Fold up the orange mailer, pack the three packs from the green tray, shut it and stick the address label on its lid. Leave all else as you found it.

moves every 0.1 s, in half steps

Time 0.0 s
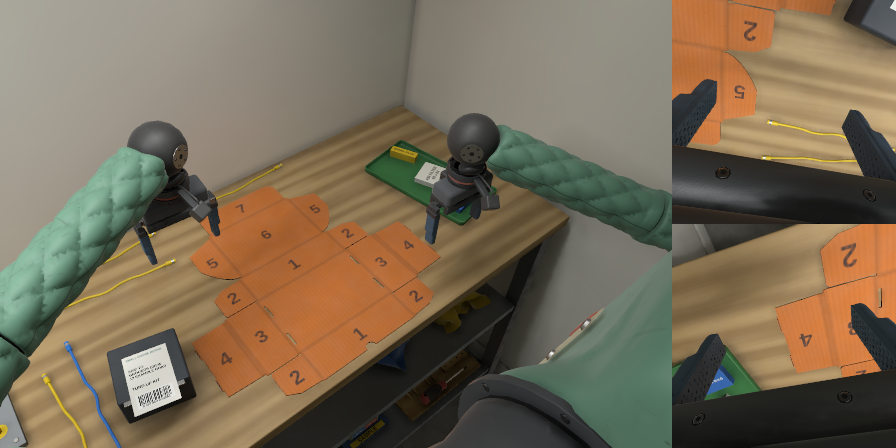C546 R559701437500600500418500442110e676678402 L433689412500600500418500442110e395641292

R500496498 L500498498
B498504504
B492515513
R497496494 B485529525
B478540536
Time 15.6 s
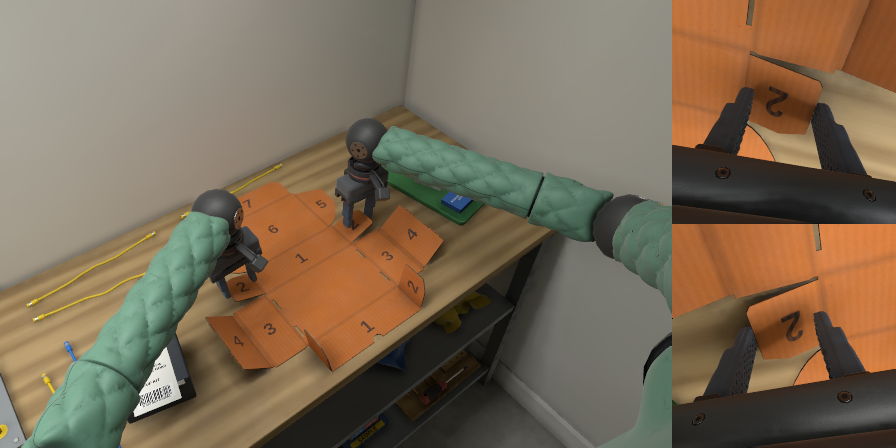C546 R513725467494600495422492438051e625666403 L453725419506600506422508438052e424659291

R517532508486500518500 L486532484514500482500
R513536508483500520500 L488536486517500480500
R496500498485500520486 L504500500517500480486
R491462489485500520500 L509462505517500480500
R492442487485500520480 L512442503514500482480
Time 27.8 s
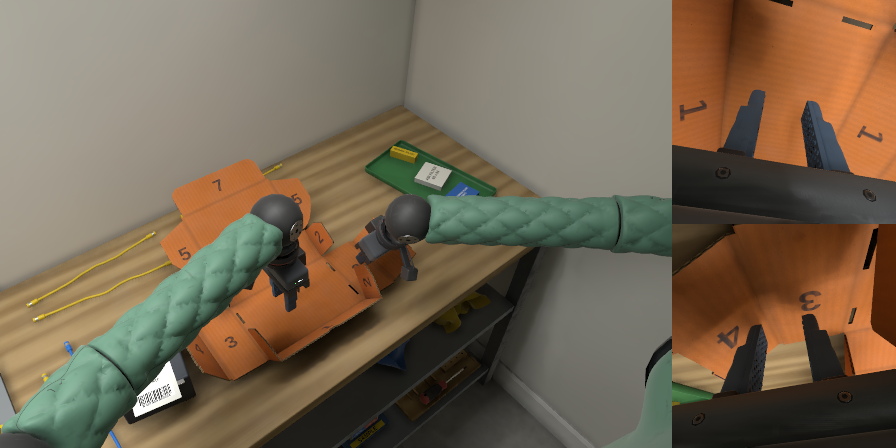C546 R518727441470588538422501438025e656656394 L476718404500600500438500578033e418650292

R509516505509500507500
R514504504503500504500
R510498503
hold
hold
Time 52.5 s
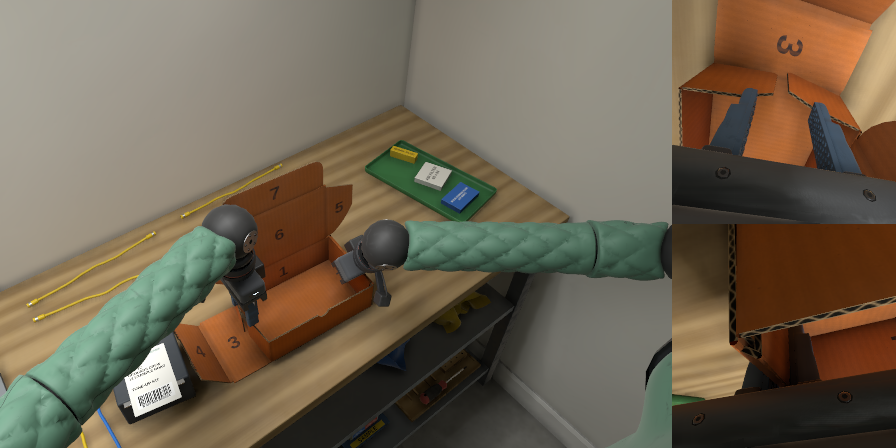C546 R506728431470586542417499445009e647667391 L459716396500600500440500580046e407648281

R499496496503500494500
hold
hold
hold
R500516496e490506501
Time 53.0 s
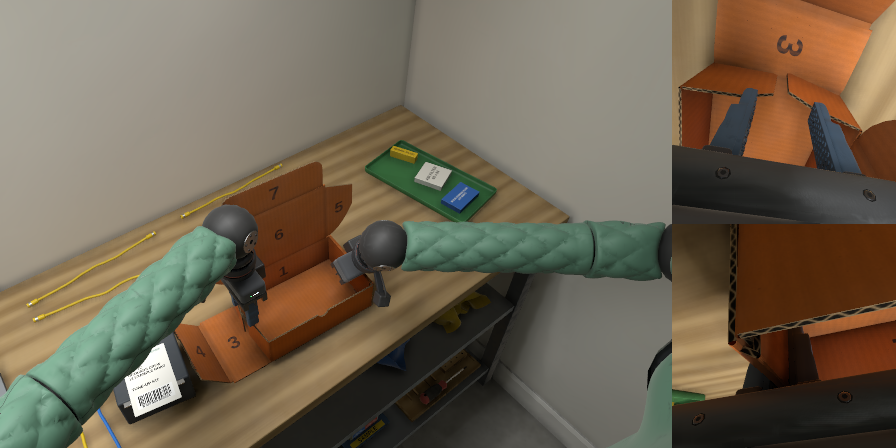C546 R506728431472586543417501444009e646667391 L459716396500600500440500580046e407648281

R500532496
R500542496
R500554496500502498510
R500556496498502498507
hold
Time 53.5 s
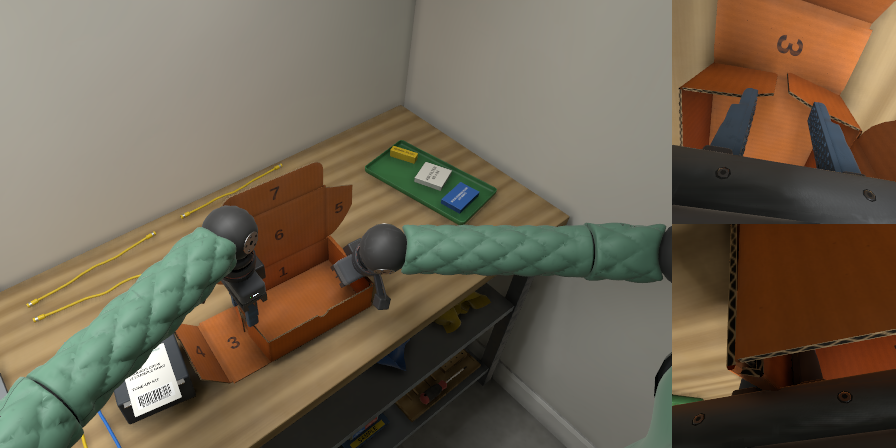C546 R506731430472586542417500444019e646667391 L459716396500600501440499580045e407648281

hold
R500536500506502501500
R501534504510502499500
R503534506515502496500 L500502496500498500495
L500478488499486496500
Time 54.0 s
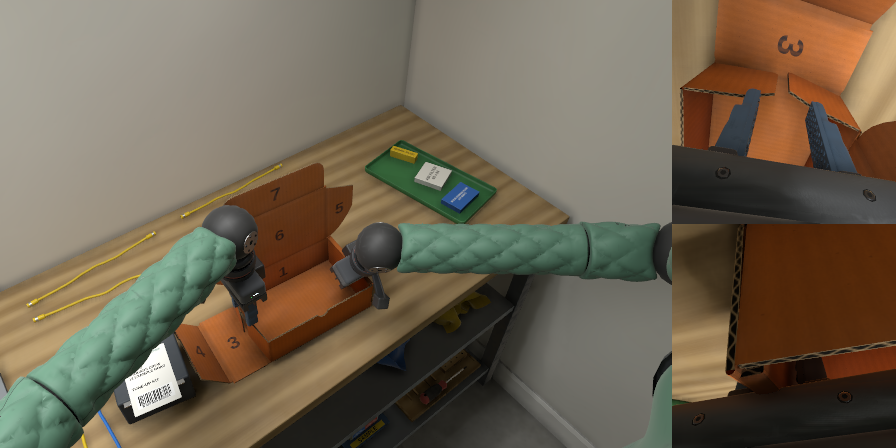C546 R507731430476588541417504444016e644668392 L459716395500600500439500579040e407648281

R500530504 L499452478497472490500
R496518501509502507500 L497446477498462488500
R494506499504502513500 L495462477498460488500
R494504499 L494478481498462488500
R498506502507502507484 L490482481498464488500
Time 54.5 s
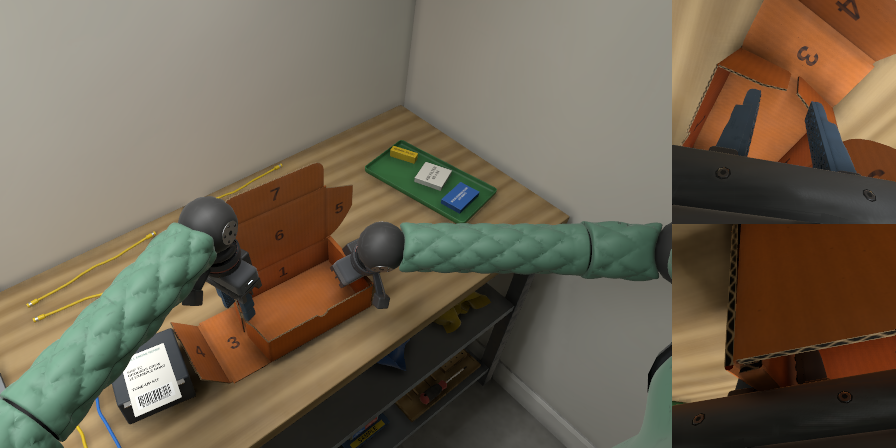C546 R506731430473587541417500444016e645667392 L458707391511599500417509555040e404651274

L490486481500464488500
R502508500 L492488481500462488500e497514477
R511504505 L490490485498462488500
R524498515 L490494487498464488500
R548498532 L489498489498464488500
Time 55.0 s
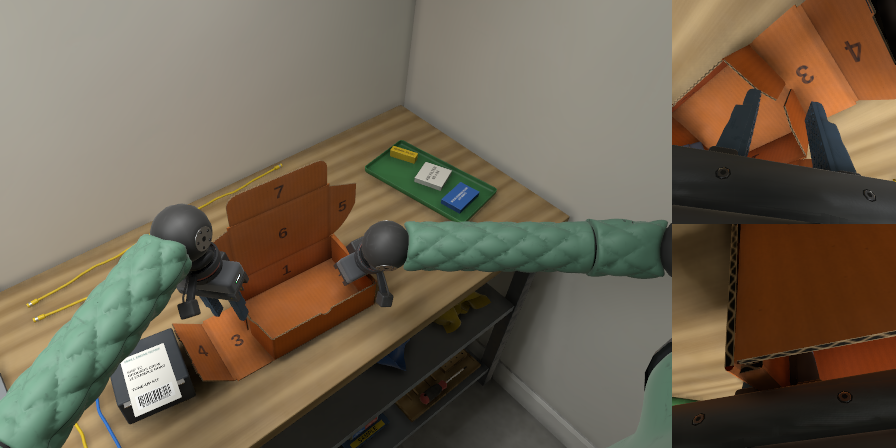C546 R509730432472587542417500445009e648666392 L455705387521598504405520525040e403655266

R565498542 L489500491497462490500
R562500538 L487502492497462490500
R541502523 L487504494500464488500
R519508510 L482504498500462488500
R506510503 L480508496500462488500
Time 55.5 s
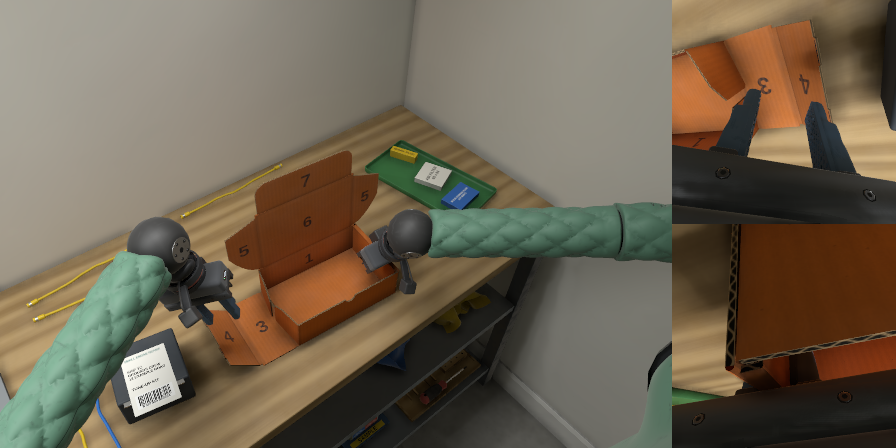C546 R519730439473587542417500445009e656657393 L451706386529595511405530491040e403661259

R502512500 L480506498498462488500
R502510500 L484506498498462488500
L488508499499464490500
L490514499499464490500
L492522499498464488500
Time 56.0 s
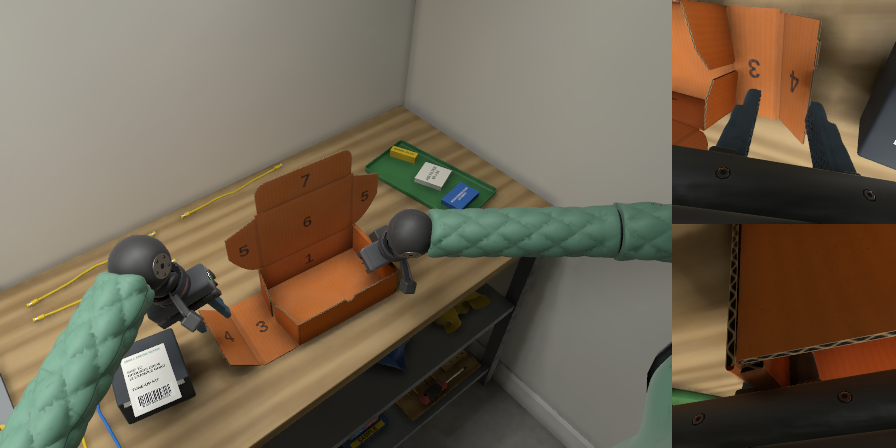C546 R520730439473587542417500445009e656657393 L448709386534592519417539460040e405667252

L494528499498464488500e514524486
Re494508499 L498520500499478494500e509514493
hold
hold
L500498496502500500500
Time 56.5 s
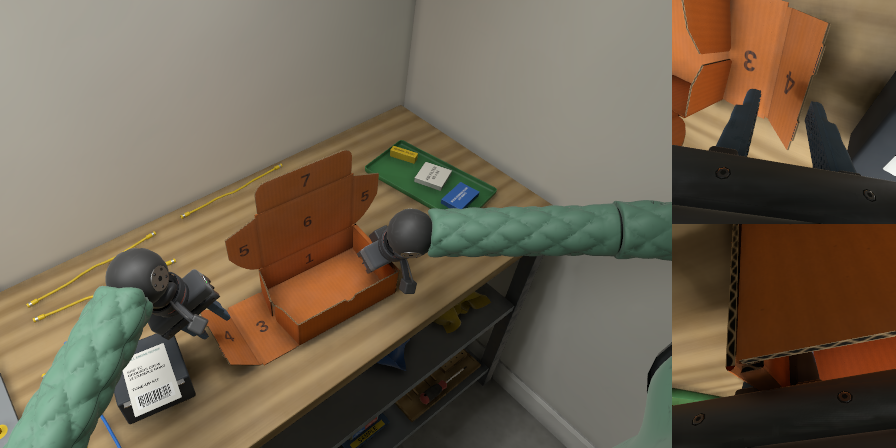C546 R520730439473587542417500445009e656656394 L447713387535591523425542450040e407671249

hold
hold
L500496498
hold
L502496500
hold
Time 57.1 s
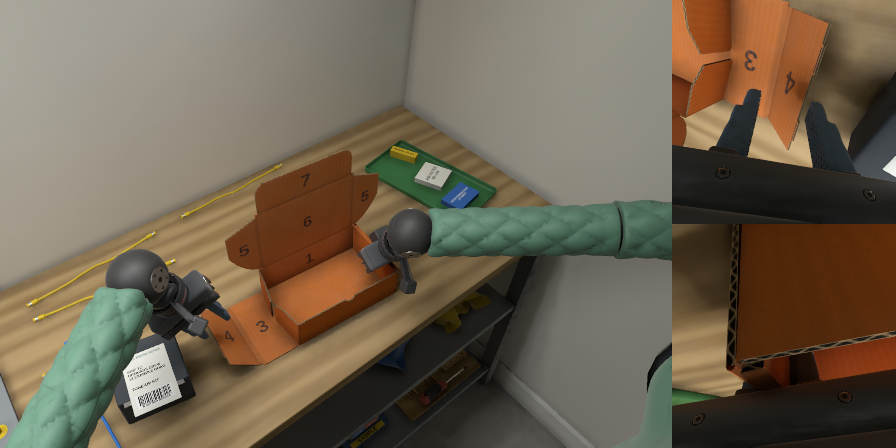C546 R520730439473587542417500445009e656656394 L447713387535591524425542450040e407671249

hold
hold
L500526500500500498500
L501554504500500496493
L517552512503500494500
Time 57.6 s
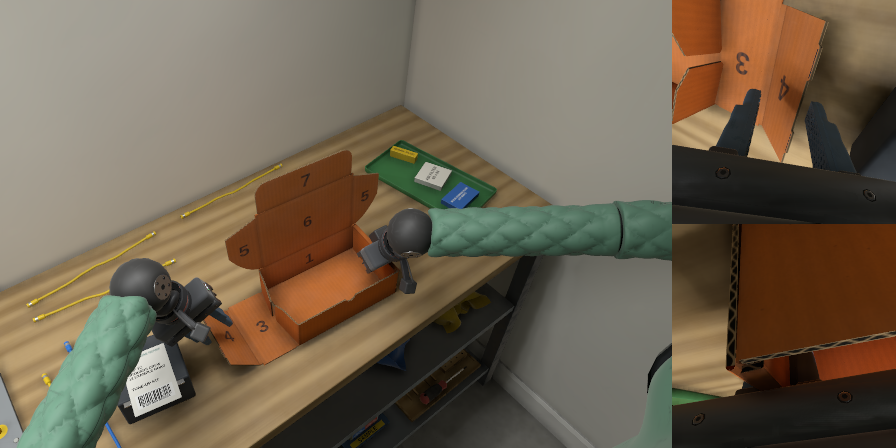C546 R520730439473587541417500445009e656656394 L448720388537590524425544450037e409673249

L530524520505500495500
L526510515505500495493
hold
L500496498502500500493
hold
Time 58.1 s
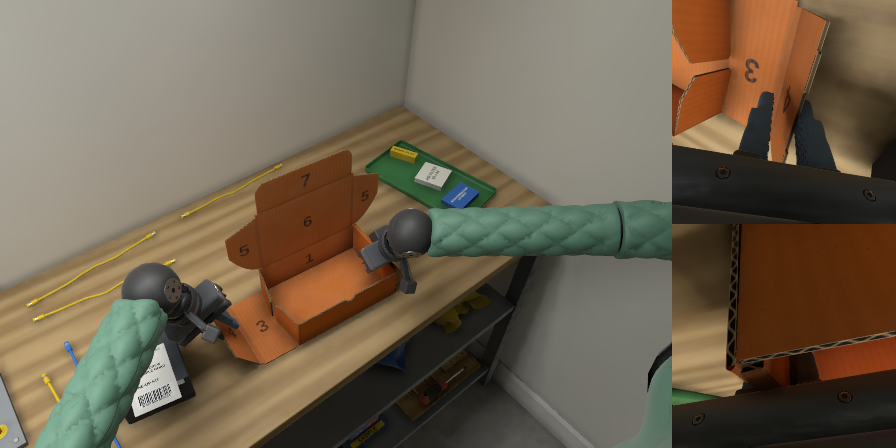C546 R520730439473587541417500445009e656656394 L452722390539588526427547451019e412676251

L500496498500500500493
hold
L500498498500500500496
hold
L500498496500500500497
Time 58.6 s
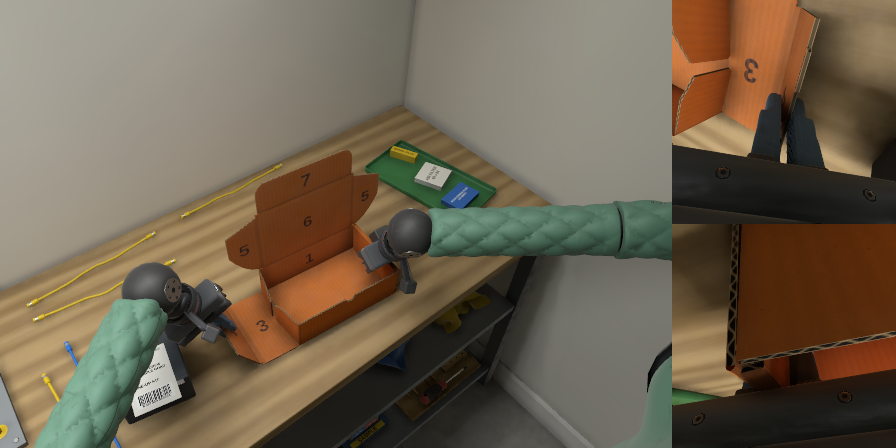C546 R520730439473587541417500445009e656656394 L452722390539588526427547451003e412676251

hold
hold
hold
L498496498500500500497
L500494498500500502500
L504480500492500513500
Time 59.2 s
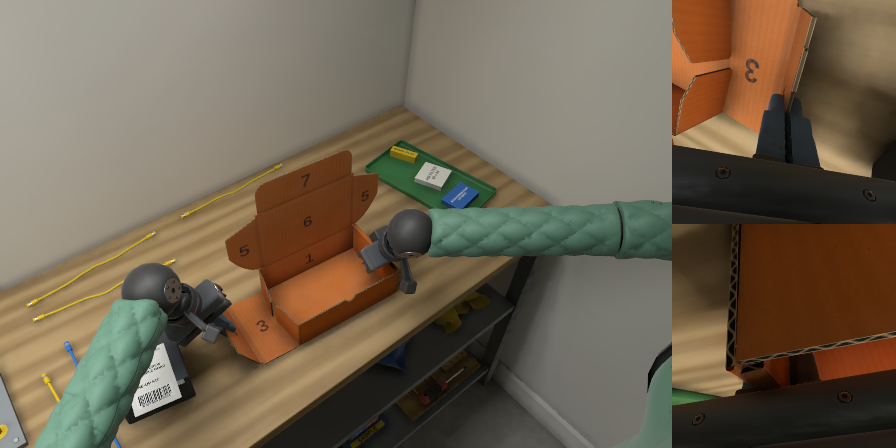C546 R520730439473587542417500445009e656656394 L452722390540588526427547451002e412676251

L509464505485500522504
L517450512482500528500
L524446515482500528500
L532442518483500526500
L539444523485500524500e511452588
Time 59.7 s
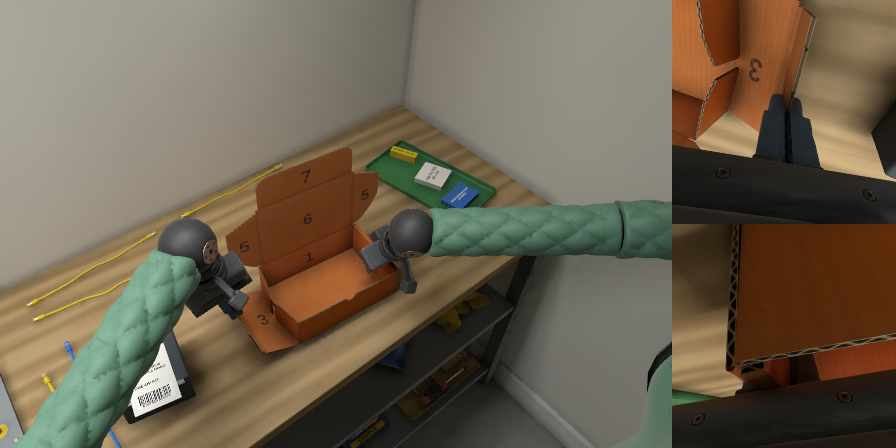C546 R520730439472587541417499445009e657656394 L456711394517598511419521445002e411666266

L545452526485500524500
L551458531485500524500
L554468533485500524500
L552474533485500524500
L549484528485500522500
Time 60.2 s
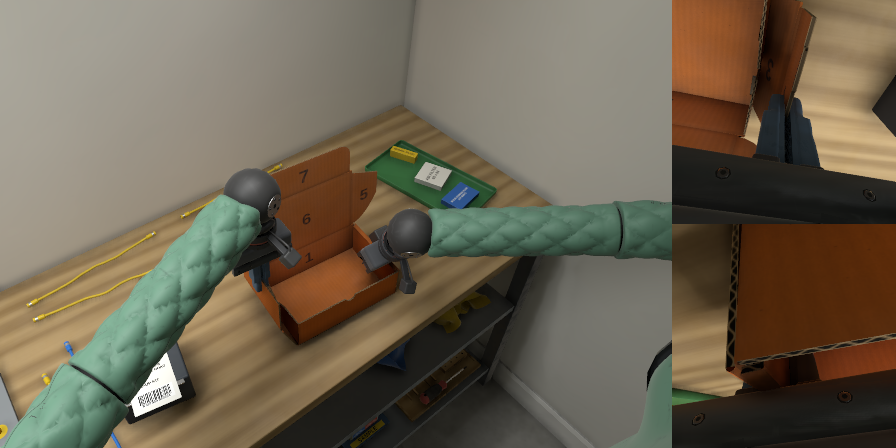C546 R520730439472587542417500445009e656656394 L468702402495600496417493444002e419655289

L541490523488500519528
L525494511495500511500
L510496503500500504500
L500498496
hold
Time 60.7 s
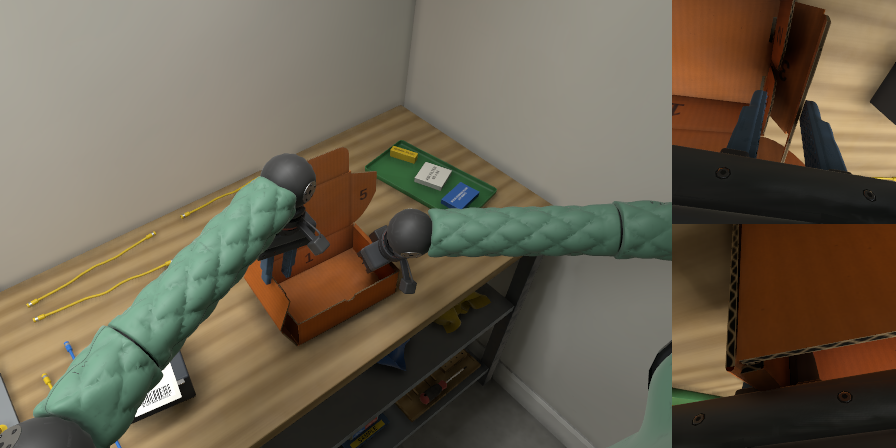C546 R520730439473587542417500445009e656656394 L474701405485598490418482445030e424652297

hold
L500498498500500498524
L491496491505500493500
L478494481512500483500
L459484471517500476500e454518436
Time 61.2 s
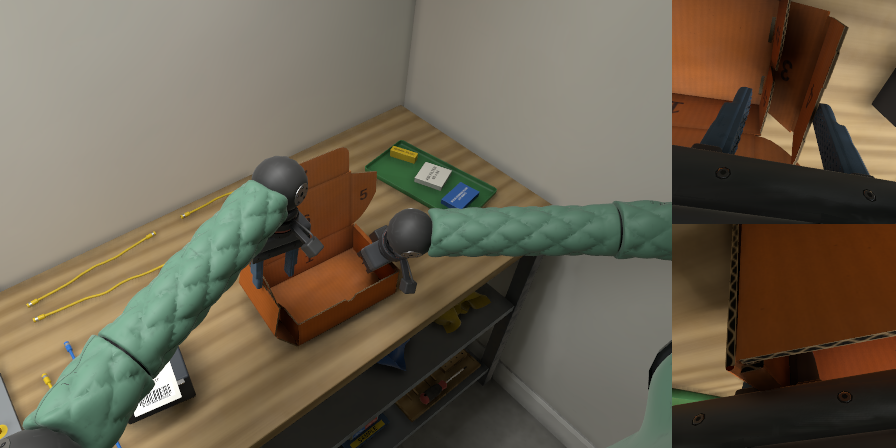C546 R520730439473587541417500445009e656656394 L472701404491599494418489444054e421654293

L448476463520500470500
L439482458520500468500
L437500454520500468500
L441514458522500470500
L444524461522500470500
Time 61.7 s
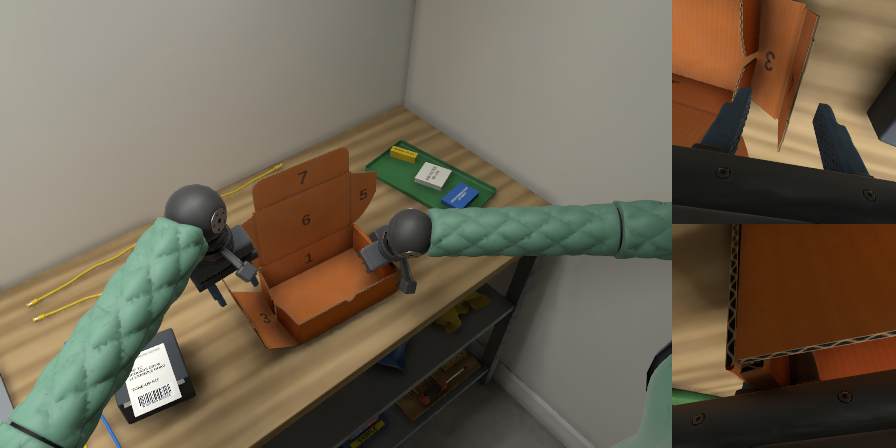C546 R520731439473587541417500445009e656656394 L457700394518598512419521446054e409662268

L454536466524500471500
L461546471524498471500
L474556479526498473500
L483556488523496475500e520546440
L493534493516498486500
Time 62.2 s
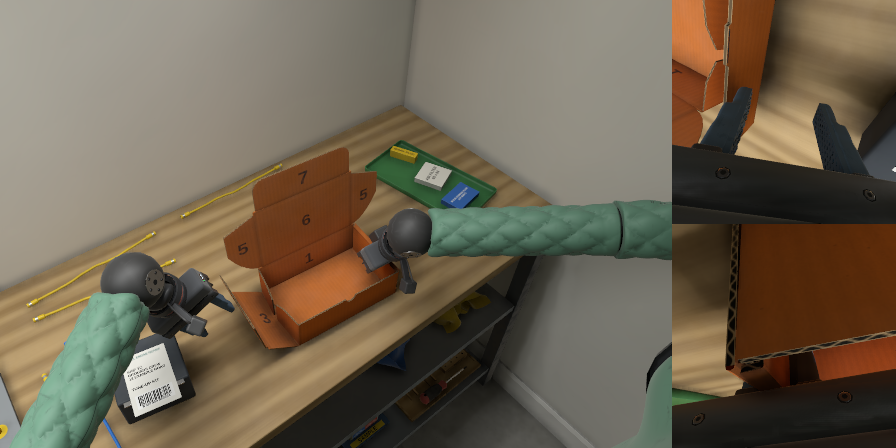C546 R520731439473587541417500445009e656656394 L448712388540586532429551452054e409675245

L495512495507498495500
L502498498
hold
hold
hold
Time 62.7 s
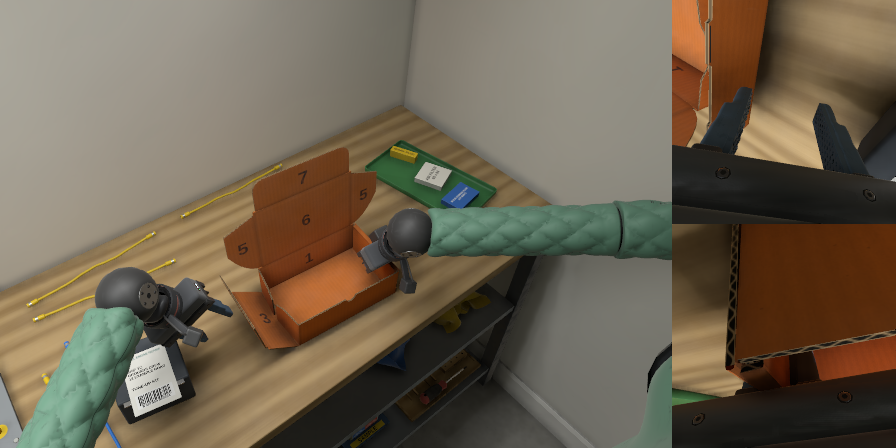C546 R520731439473587541417500445009e656656394 L447714388542584534430554453054e410676243

L528512518502500498500
L554524535506498497503
L565516540509498495500
L554494535511498493505
L554486533511498489500
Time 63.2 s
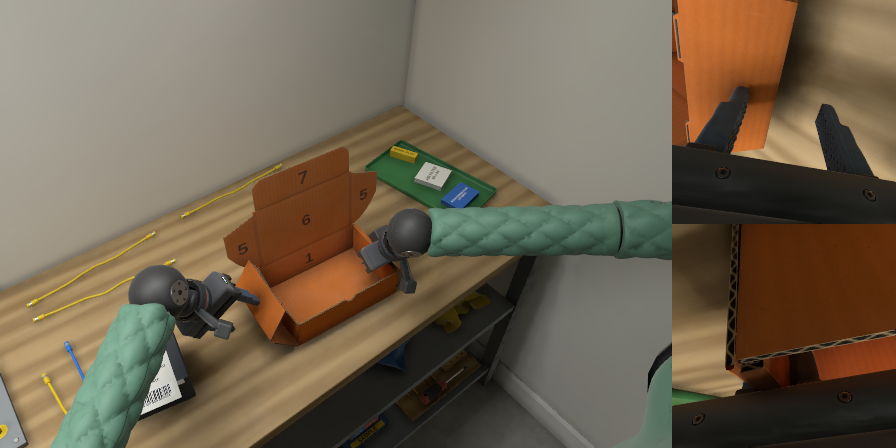C546 R520731439473587541417500445009e656656394 L460716396545579540434560456059e416681248

L556490533514496488500
L558494536516496488500
L558496537516494488500
L558488536
L551480529504498500497
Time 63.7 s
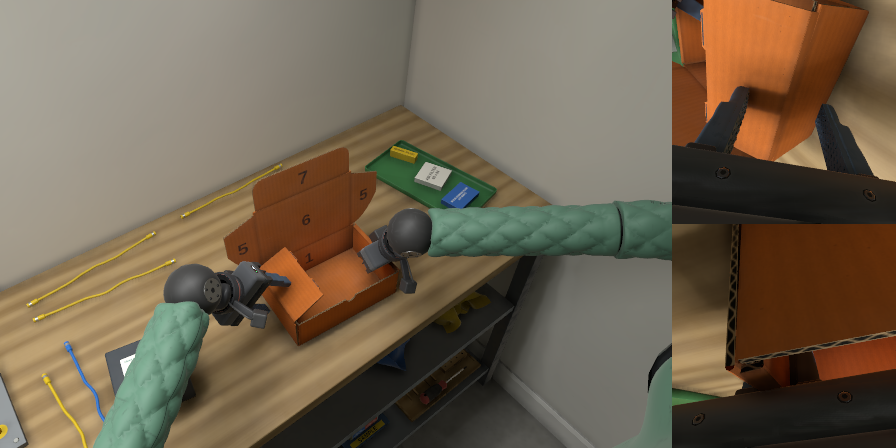C546 R520731439473587541417500445009e656656394 L475714406551570550441571460059e426687253

L534488518498496514500e505486541
L513506506493494527493
L502512502490492535500
L503512504489492537497
L501512504491492537500
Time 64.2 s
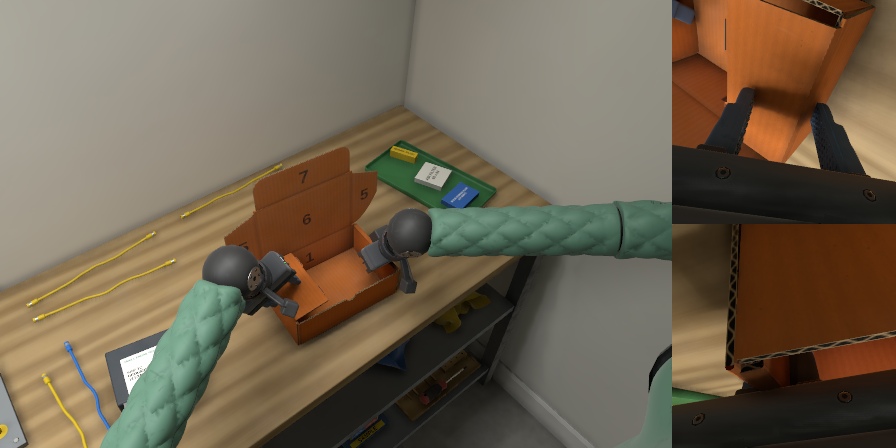C546 R520731439473587542416501445009e656656394 L477715408527584547428550452050e425683261

L501512504491494537496
L500514504491494537500
L500518504492494535493
L494522503493496537500
L494528503495498538492
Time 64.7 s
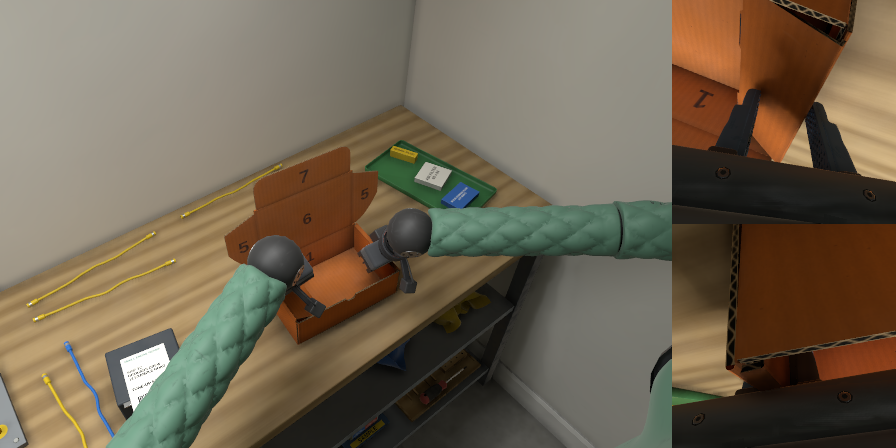C546 R520731440474587542416501446009e656656394 L476719409494591541418519446036e426678271

L490534503495498540500
L492540501496498536497e517488538
L492538503503498527500e512496520
L492536501510500515492
L489526495509500507500
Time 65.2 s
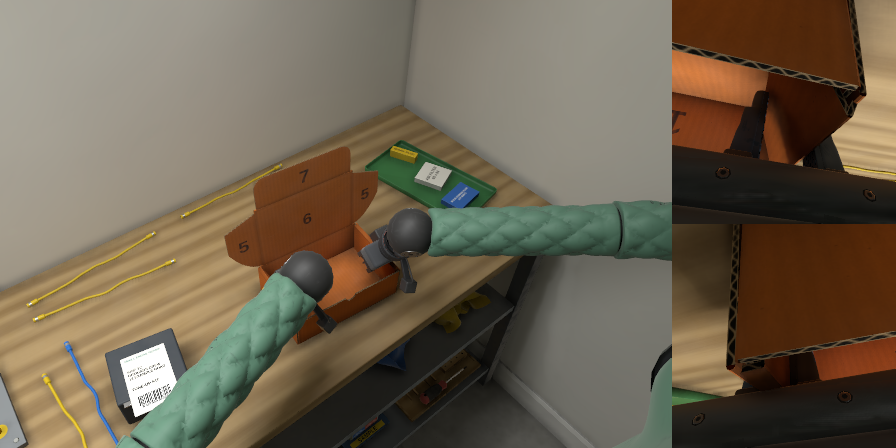C546 R520731440474587542416501445009e656656394 L474726410473587541416500445028e428676276

L487520490506500503490
L489510493502498500474
hold
hold
L502500500500500498500
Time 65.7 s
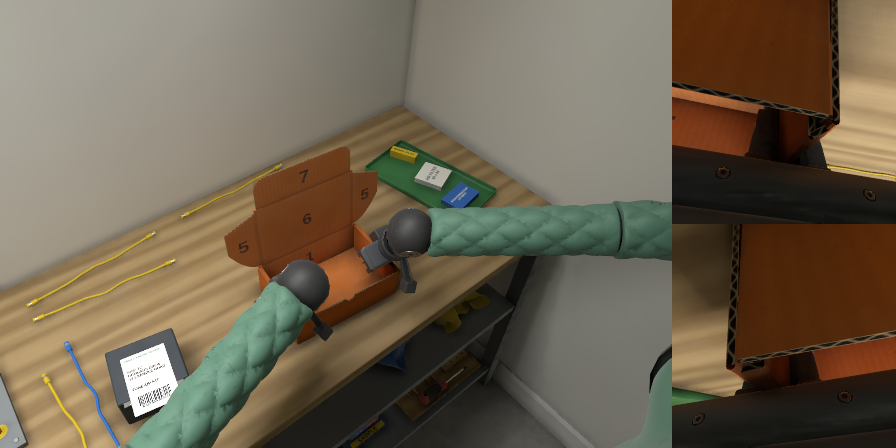C546 R520731440474587542416501445009e656656394 L472728408472586543417500445010e427677274

L498496498505500493500
L495490495508500487500
L495492495502498496500
L496494498498500504500
L498494498498500504500
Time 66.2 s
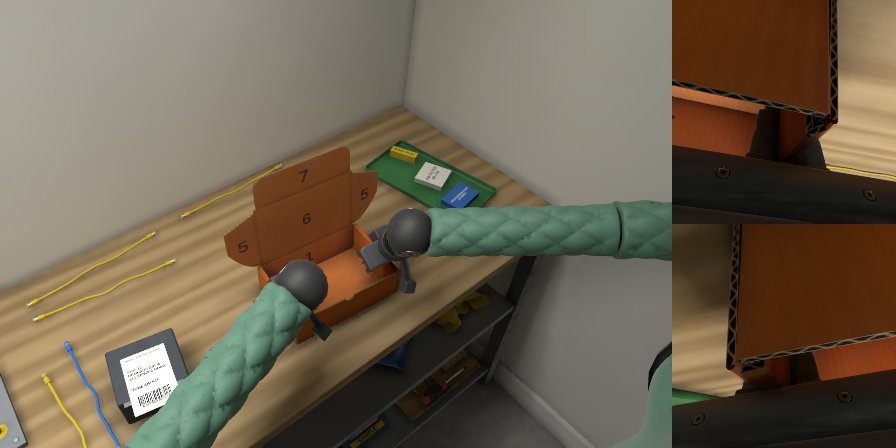C546 R520731439473587542416500445009e656657394 L472728408472586543417500445009e427678273

L500496498500500502500
hold
hold
L498512498
L498528498e509504505
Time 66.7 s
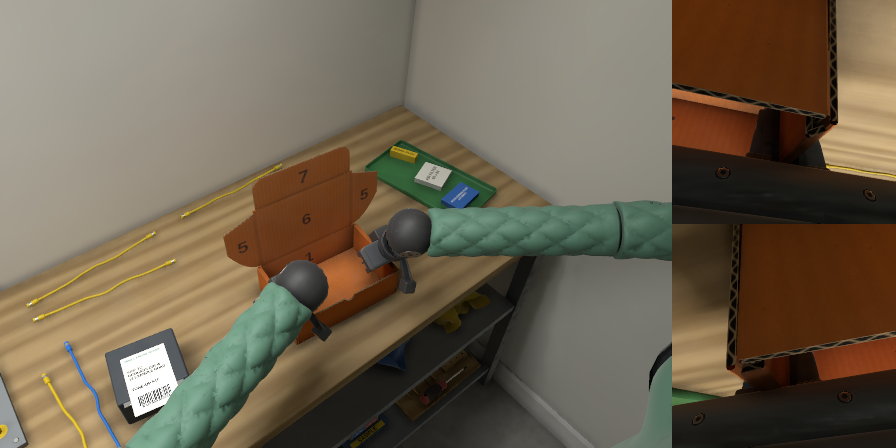C546 R520731439473587542416501445009e656657394 L472728408472586543416500445008e427678273

L498542498
L498554498500498500510
L498556498498498500507
hold
L498540498
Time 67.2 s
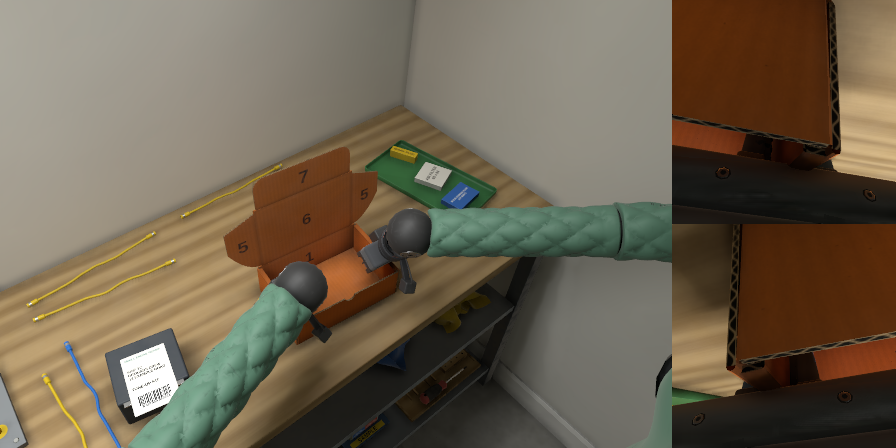C546 R520731439473587542416501445009e655657394 L472731408474587541416500445016e428678274

hold
L492534499505498511500
L488534499502498516500
hold
L492532501507498511514
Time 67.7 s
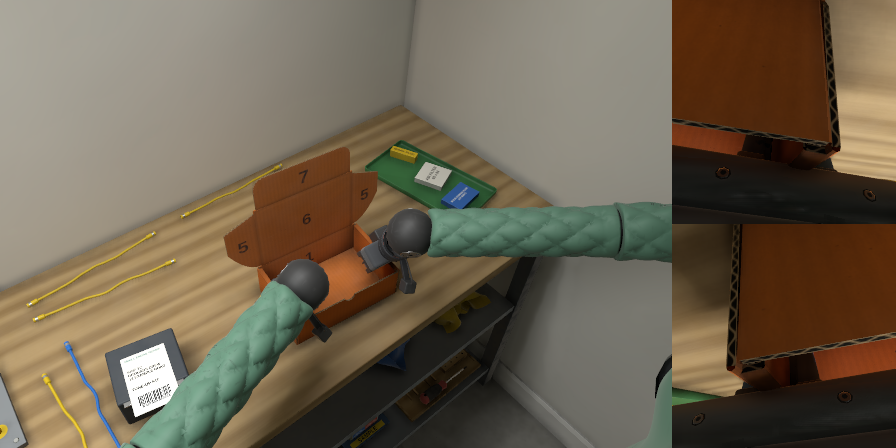C546 R520731439473587542416501445009e655657394 L472731407472588538416496445016e429677275

L496520501509498505500
L498508504512498500500
L498506504
L496506501510498503500
hold
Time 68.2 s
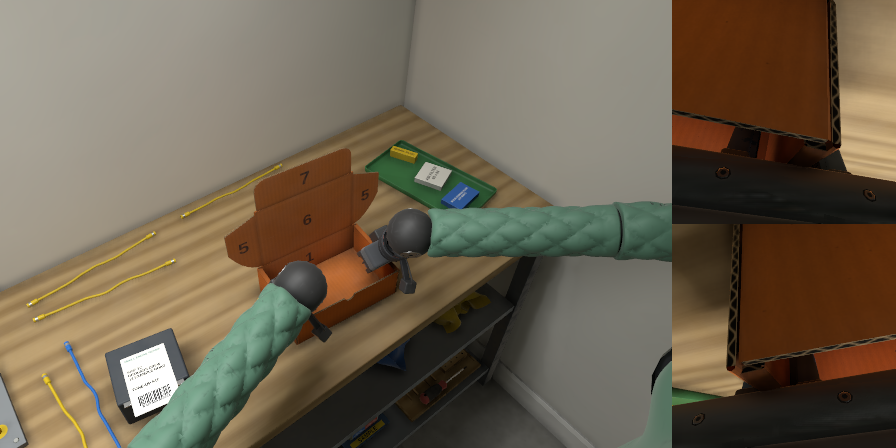C546 R520731439473587542416501445009e656657394 L472731408474587541416501445030e428678273

hold
hold
hold
R498494500506498503521 L496496500e499494508
R498482502 L496484500
R498480502 L496482500
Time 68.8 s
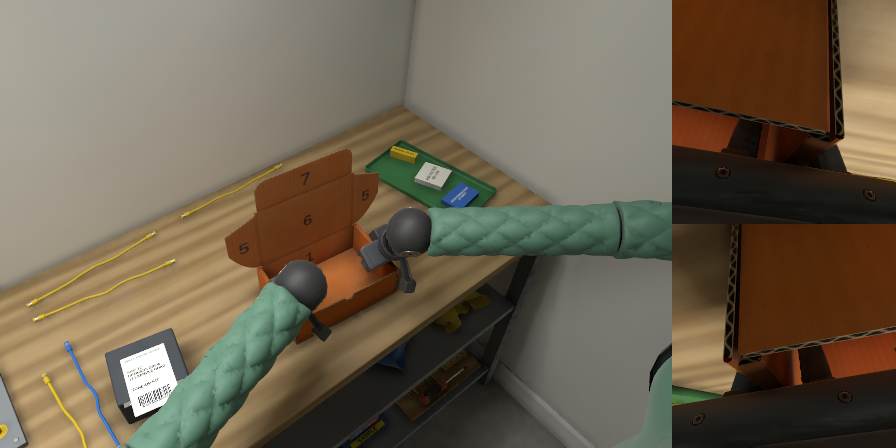C546 R519729440473586542416501445030e656656394 L471729408473587542417500445030e427677274

R503482494 L503482492
R513458475 L513458475
R525426461 L525426461
R530408453 L530410453e482484500
R533414460498500500500 L526414455500502502500e481480504
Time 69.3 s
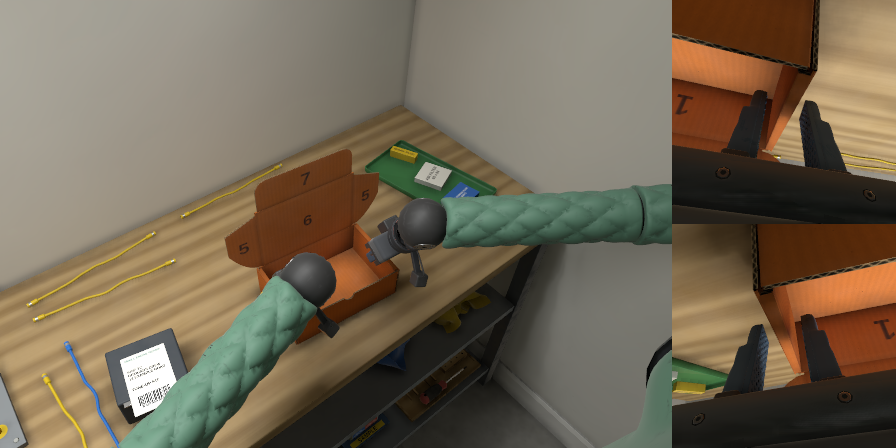C546 R523716434472586544417501445030e663647395 L476716402472586543417500445030e424676271

R543440497493494493500 L508432471494514503500e475470509
R554462537489486489500 L492450487486528502500
R559478560488482486500 L478462495482534502500
R561480562486480484500 L478462495482536502500
R559478558486482484500 L481460494481536504500
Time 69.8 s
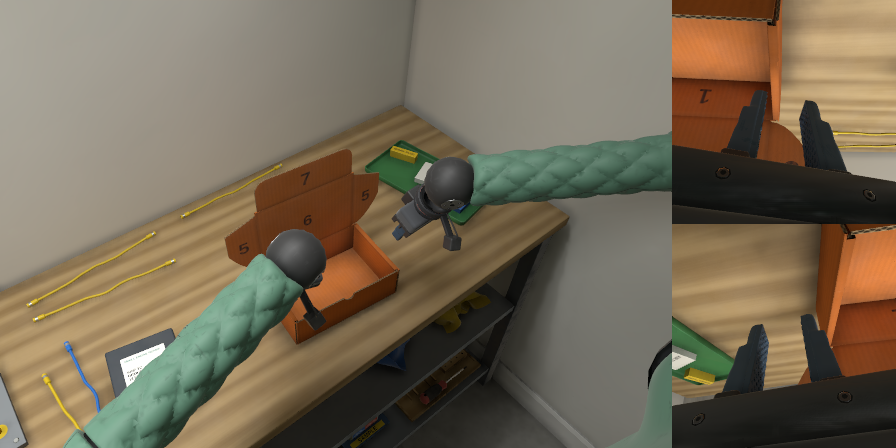C546 R537706442476591532424503435030e670623401 L474703398479590539406493465030e415666272

R561476558486482484500 L479458491481536504500
R555478561488482486500 L479458491481536504500
R544482566488482486500 L479460491482536502500
R529488574490486487500 L479460493482536502500e475446521
R518494579491488489500 L479462493481534504500e477446521
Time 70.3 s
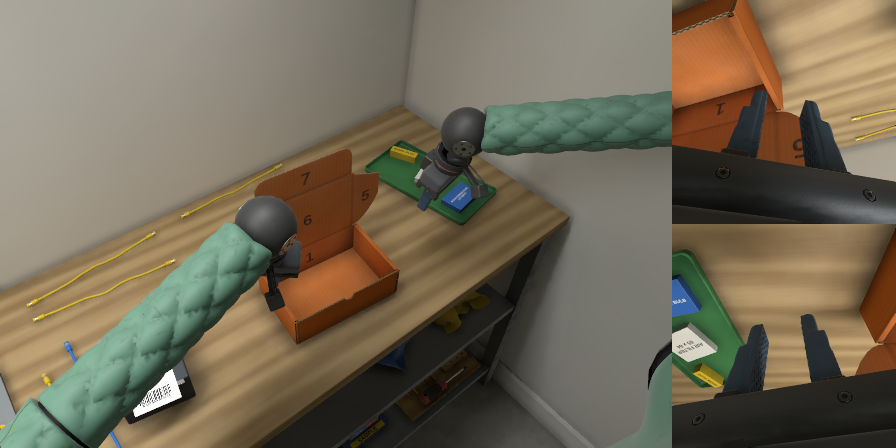C546 R549702459484597518435504424030e671612404 L469693397488595529401487499030e407653275

R510498584491488489500 L479460493481534504500
R507496586491488489500 L479460491481536504500
R503496585491488489500 L479458491484536502500
R506496583493488489500 L477460491484536502520
R506496583493488489500 L476466495486534500500
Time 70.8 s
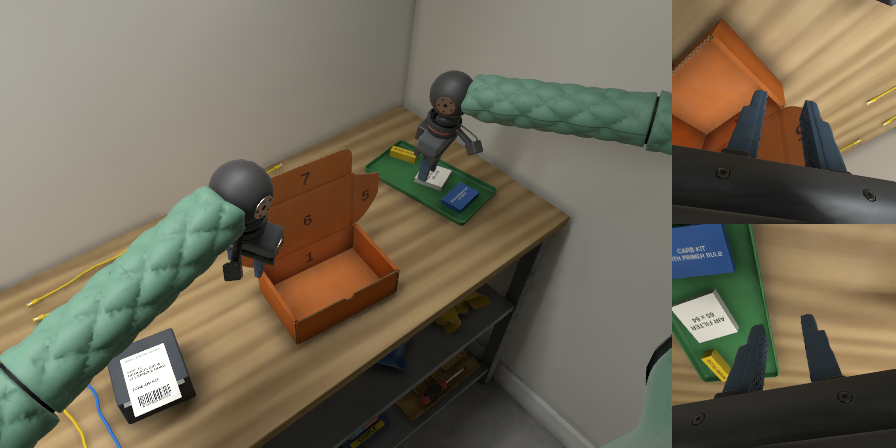C546 R551702482491599508445502417030e660625408 L463684396492598517406487532030e401640279

R505496585493488489500 L475470505490536499500
R504500583493488489500 L476482517497534492500
R504504581493488489513 L474488527504534486500
R504512581495492491500 L474496531508534483500
R504518579499496496500 L474498531510534483500
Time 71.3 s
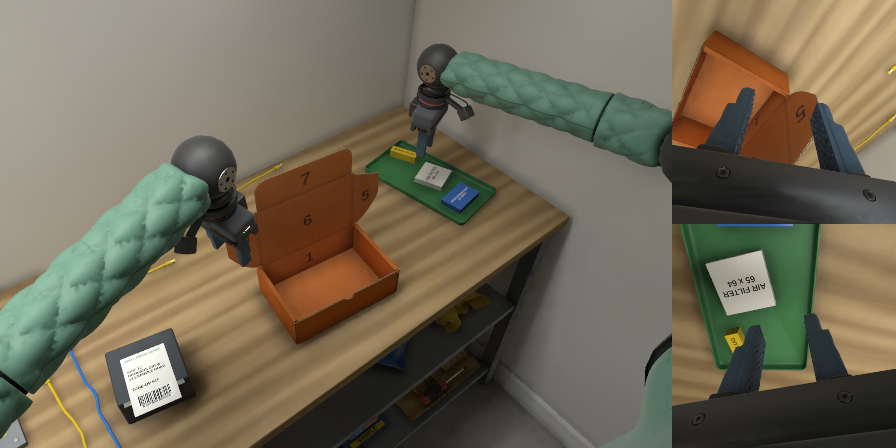C546 R552704505499600500454500411043e642635414 L456680401505599516420494560050e399636278

R506528577500498498500 L476498531510534481500
R508536580 L476496533510536481500
R506540579 L476494533510536481500
R505538571 L476496531508532485500
R503522541 L484496516505520491500
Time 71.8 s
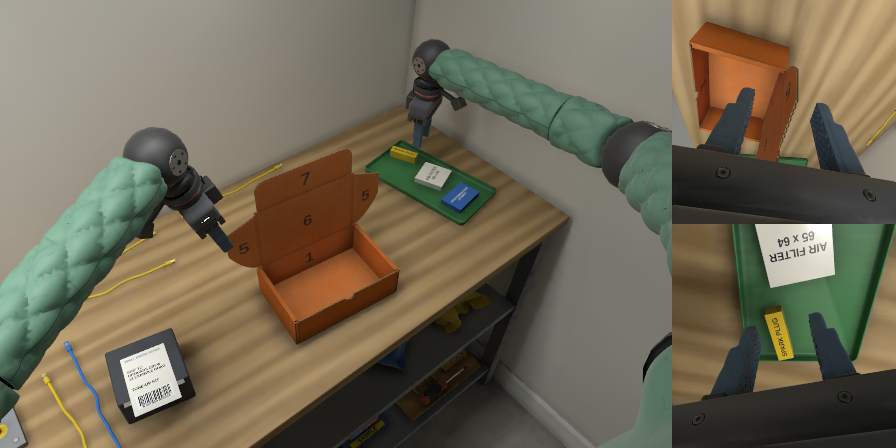C546 R553713525500600499455499411043e623641419 L450680410526595519442500581050e400638278

R502506514
L501496494
hold
hold
hold
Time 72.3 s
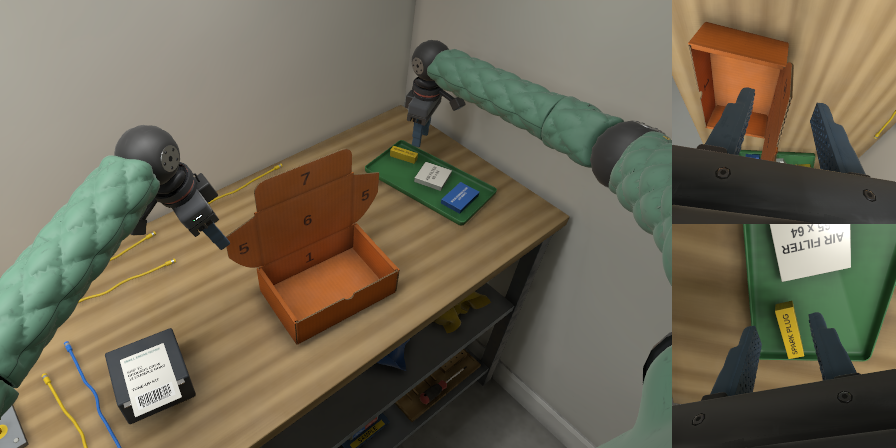C546 R553714527500600500455500411043e621641419 L449679411528594519445500583050e400638278

R500500500 L498500500
L498500500
hold
hold
hold
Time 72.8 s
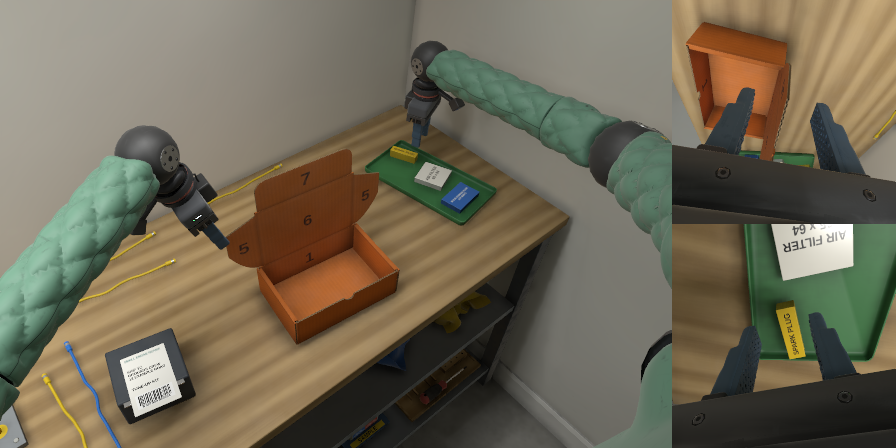C546 R553715528500600500455500411043e620641419 L449680412528594519445500583050e400638278

R483516504
R466540514 L500498496
R458554515
R466552512
R483546504
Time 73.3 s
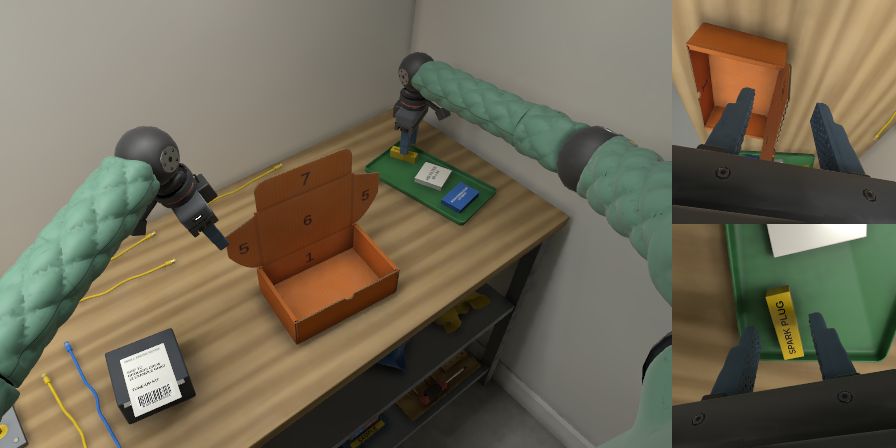C546 R546725531500600500454500411043e606645420 L449680412528594519445500583050e400638278

R496530498
R505520495
R503512494
hold
hold
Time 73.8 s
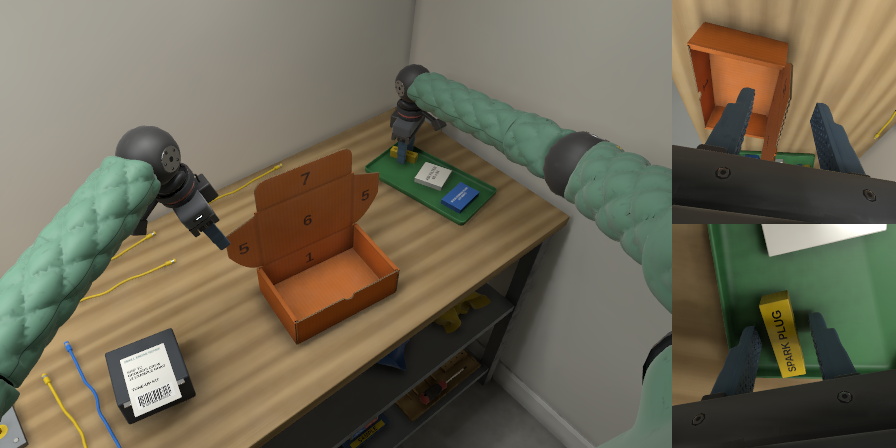C546 R546732531500600500455500411043e603647420 L449680411528594519445500583050e400638278

hold
R500496496500500500496
hold
R502494496502500500496
R502494496502500500496
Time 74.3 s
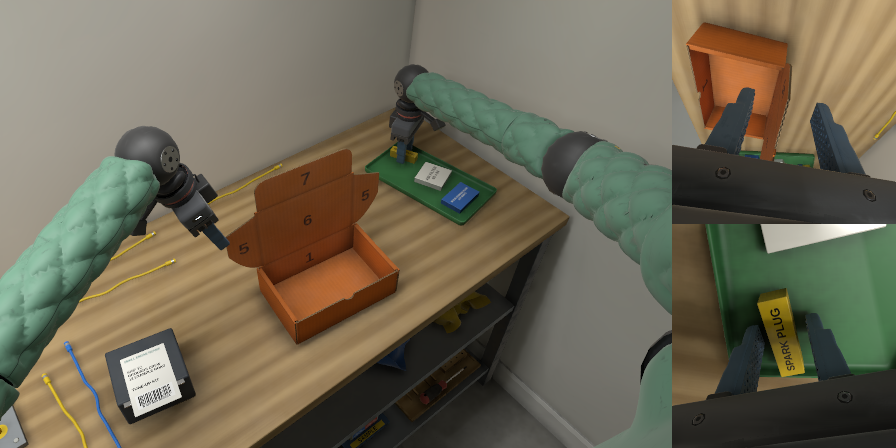C546 R545732531500600500455500411038e603647420 L449680411528594519445500583050e400638278

hold
R500496496500500500496
hold
R500494496500500500496
hold
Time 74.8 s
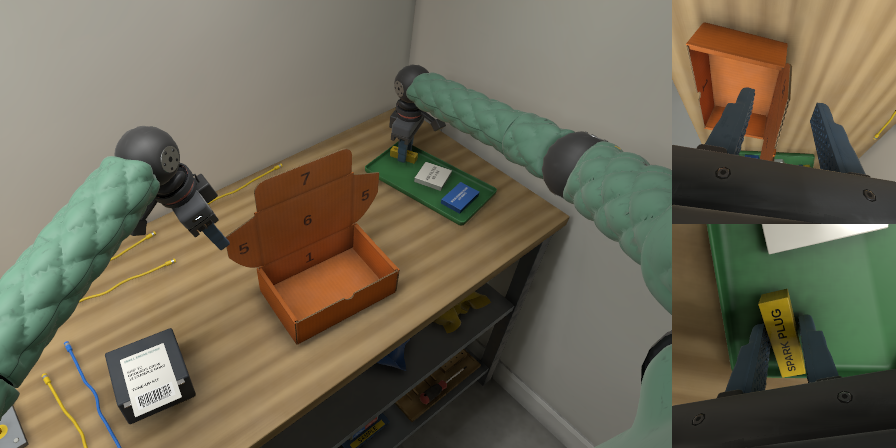C546 R545732531500600500455501411027e603647420 L449680411528594519445500583050e400638278

R500494496500500500496
hold
R501496494500500500496
hold
R502496496500500500496
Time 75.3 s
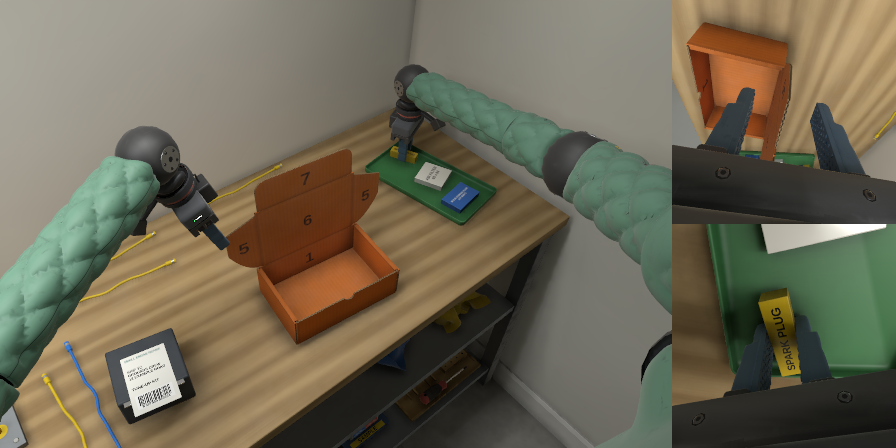C546 R545732531500600500455500411021e603647420 L449680411528594519445500583050e400638278

hold
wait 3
R502494496
R502490496
R500478496
R500448496
